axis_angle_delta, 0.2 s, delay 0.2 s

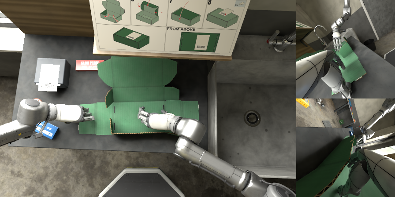R 535 -53 18, 54 15 -83, -10 99 11, 68, tips 12 9 133, 25 92 136, 6 93 135, -11 94 131. L 508 236 12, 2 -24 -97, -5 97 -24, 28, tips 14 -18 123, 17 -78 123, 6 -47 81, -11 -43 71. Base. Camera 381 -25 1079, 20 0 -98, 1 -100 1

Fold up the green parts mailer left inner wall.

right position: 0.0 -0.2 -0.9; rotation: -0.99 0.11 -0.06 1.8; gripper: 6.8; thumb: 0.0 0.0 0.0; index: 0.5 0.1 0.0; ring: 0.0 0.0 0.0
left position: 0.1 -0.5 1.3; rotation: -0.95 -0.02 -0.31 0.8; gripper: 1.3; thumb: 0.2 -1.2 -0.1; index: 0.0 0.0 0.0; middle: 0.0 0.0 0.0; ring: 0.0 0.1 0.0
base: 0.0 0.0 0.0
